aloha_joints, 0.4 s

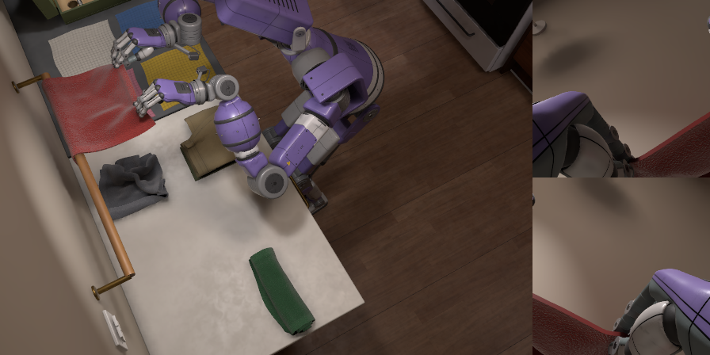R joints 133 43 -77 124 9 -77 83, 590 -76 1283, 91 10 -41, 41 -1 91, 0, tips 16 42 124, 21 53 126, 3 49 126, -12 47 121. L joints 102 28 -40 124 1 -79 51, 591 72 1283, 91 -12 -40, -40 1 -92, 0, tips 15 -42 124, 22 -49 125, 3 -48 125, -13 -47 122. Torso joints 375. Base. Camera 652 892 2415, -20 -39 -90, -89 47 0
[1.776, 0.480, -0.706, 2.162, 0.019, -1.373, 0.889, 0.00, 0.015, -0.042, 0.124, 0.022, -0.049, 0.125, 0.003, -0.048, 0.125, -0.013, -0.047, 0.122, 2.313, 0.755, -1.344, 2.169, 0.154, -1.350, 1.447, 0.00, 0.016, 0.042, 0.124, 0.021, 0.053, 0.126, 0.003, 0.049, 0.126, -0.012, 0.047, 0.121, 0.375, 0.000, 0.000, 0.000]

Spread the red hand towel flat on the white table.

[1.807, 0.470, -0.694, 2.151, 0.054, -1.403, 0.874, 0.00, 0.021, -0.080, 0.101, 0.017, -0.024, 0.112, 0.005, -0.037, 0.118, -0.013, -0.048, 0.122, 2.334, 0.751, -1.325, 2.155, 0.200, -1.349, 1.423, 0.00, 0.021, 0.081, 0.101, 0.019, 0.027, 0.113, 0.005, 0.034, 0.117, -0.012, 0.047, 0.122, 0.375, 0.000, 0.000, 0.000]
